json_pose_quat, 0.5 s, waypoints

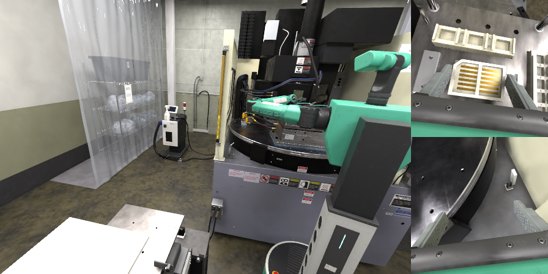R 549 -249 1110, 70 17 -69, 16 -98 -8, 110. L 600 251 1215, 18 -61 -77, -96 -28 -1, 89. Base. Camera -1020 323 1544, 83 43 -35, 47 -88 5
{"right": {"position": [0.549, -0.249, 1.110], "rotation": [0.070, -0.917, -0.058, -0.388], "gripper": 0.110}, "left": {"position": [0.600, 0.251, 1.215], "rotation": [0.200, 0.753, -0.565, 0.273], "gripper": 0.089}, "base": [0.000, 0.000, 0.000]}

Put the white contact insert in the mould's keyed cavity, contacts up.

{"left": {"position": [0.600, 0.251, 1.207], "gripper": 0.079}}
